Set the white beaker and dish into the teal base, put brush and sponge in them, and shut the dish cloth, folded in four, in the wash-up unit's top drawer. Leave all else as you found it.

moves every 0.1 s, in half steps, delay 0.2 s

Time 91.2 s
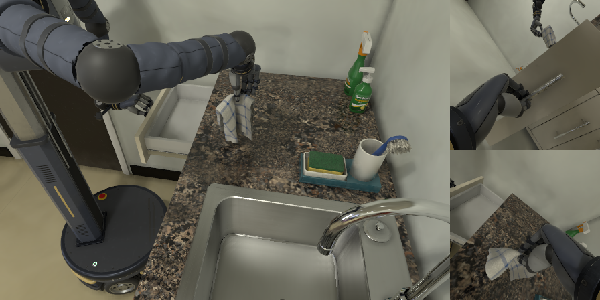C545 R516622433500600502521499598000t515531624i521546624m504547626r488547622l472549610e461557351 L426695504581557485444582511000t516458623i522446626m504450626r487446622l473442609e373622558

R466504535
R448506555
R435506572e514484519
R428506579e521482532
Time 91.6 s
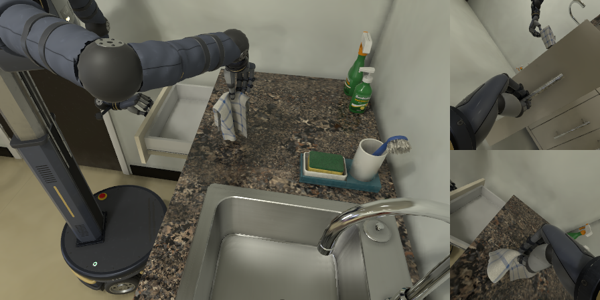C545 R509623440500600501521499598000t515531624i521546624m504547626r488547622l472549610e463557352 L426695504581557485444582511000t516458623i522446626m504450626r487446622l473442609e373622558

R428508579e525484537
R428510577
R428508579
R426508579
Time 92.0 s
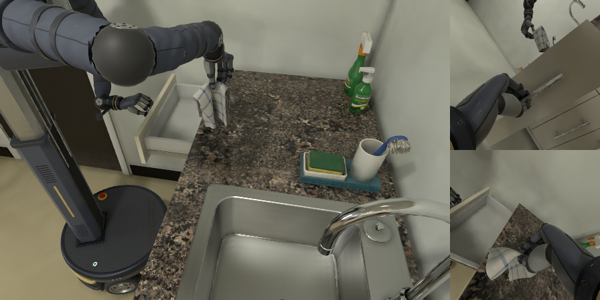C545 R495625455500600501521499598000t515531624i521546624m504547626r488547622l472549610e466554358 L426695504581557485444582511000t516458623i522446626m504450626r487446622l473442609e373622557

R428508579
R430510582
R433512584e525524575
R443518587e522528585
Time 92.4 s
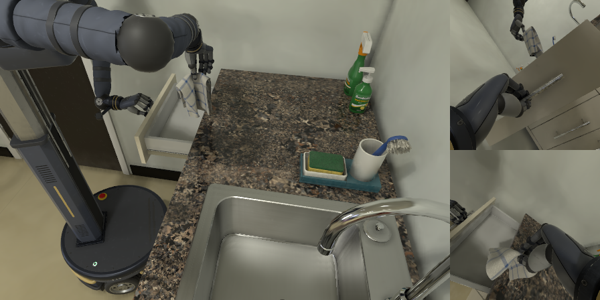C545 R480627473500600501521499598000t515531624i521546624m504547626r488547622l472549610e472555370 L426695504581557485444582511000t516458623i522446626m504450626r487446622l473442609e373622557

R455522592e517532594
R469526595e510532599
R480532599e502536601
R496536598e496532598
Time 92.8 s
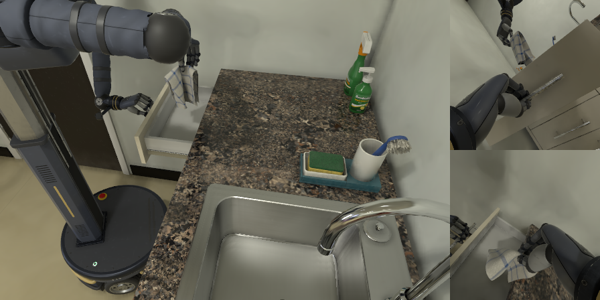C545 R468631492500600501521499598000t515531624i521546624m504547626r488547622l472549610e477561389 L426695504581557485444582511000t516458623i522446626m504450626r487446622l473442609e373622558

R509542595
R516550586
R515560576
R511572555 Lt504475487i497514494m500503499
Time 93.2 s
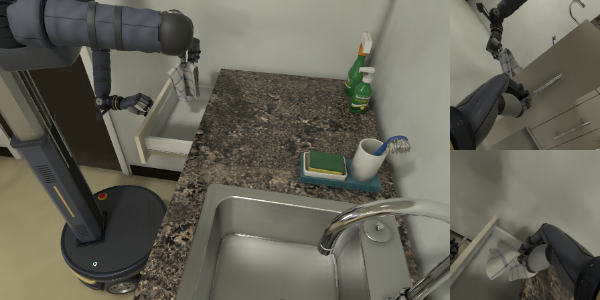C545 R468640514500600501521499598001t515531624i521546624m504547626r488547622l472549610e476568411 L426695504581557485444582511000t516458623i522446626m504450626r487446622l473442609e373622558

R507580533502500498500e469572533
R505584513e461596506
R503586494e459600490
R497578466502500498500e473576465
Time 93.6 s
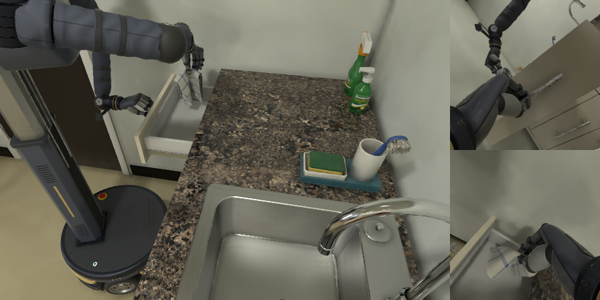C545 R469658525500600502521499598001t515531624i521546624m504547626r488547622l472549610e468585424 L426695504581557485444582511000t516457623i520446626m504450626r487445622l473441609e373622557

R494564441504500498500
R489550429508500497500
R486542420508500497500
R486540420508500499500
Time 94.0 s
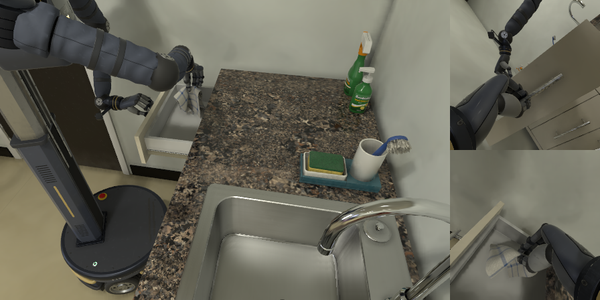C545 R468672515501600505521495598001t515531624i521546624m503547626r488547622l472549610e464598413 L426695504581557486444582511000t515457623i519446626m504450626r487446622l473441609e373622557

R485542424508500499500
R485546426506500499500 L498498502
R487546430506500499500
R488546437506500499500
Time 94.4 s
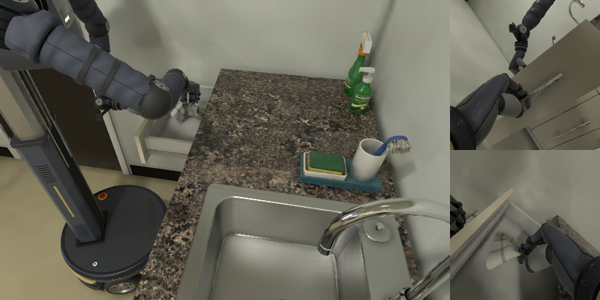C545 R465680500502599510521490597001t515531624i521546624m503548626r488547622l472549610e461604399 L426695504581557486444582511000t515457623i519446626m504450626r487446622l473441609e373622557

R490548443506500499500
R491548451506500499500
R492546455
R494538463502500500500
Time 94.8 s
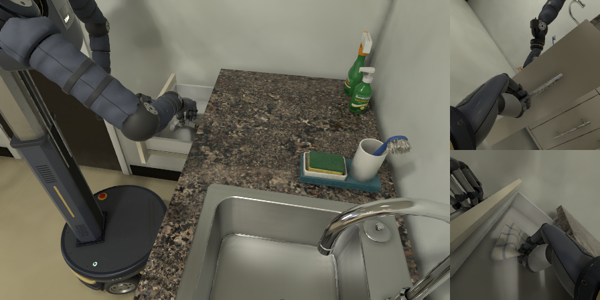C545 R463692486504599516521484597001t515531624i521546624m503548626r488547622l472549610e453611384 L426695504581557486444582511000t515457623i519446626m504450626r487446622l473441609e373622557

R495528473502500500500
R495516485
hold
hold
